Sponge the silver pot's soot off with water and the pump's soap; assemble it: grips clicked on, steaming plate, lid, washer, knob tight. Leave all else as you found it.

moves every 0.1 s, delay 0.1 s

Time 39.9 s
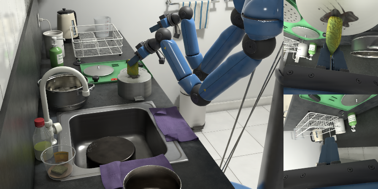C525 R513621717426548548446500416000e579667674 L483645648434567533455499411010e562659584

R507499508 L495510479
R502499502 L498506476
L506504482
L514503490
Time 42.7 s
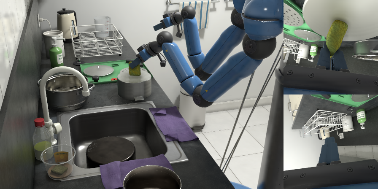C525 R517621723429547552441500419000e581668675 L484649649434567533455500411010e564660583

L495502475
L503502479
L512502488
L517500499
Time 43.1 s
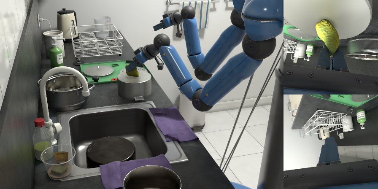C525 R517621722429547552441500419000e581668675 L482649640434567534455500411010e564663578

L518497509
L516492515
L511486510
L508482501
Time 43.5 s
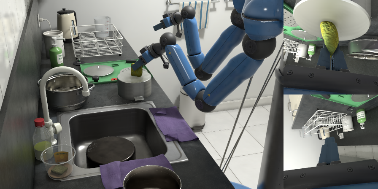C525 R517621722429547552441500419000e581668675 L489647642433567533455500411010e567663580

L507482484
L508486467
L509492457
L508494456
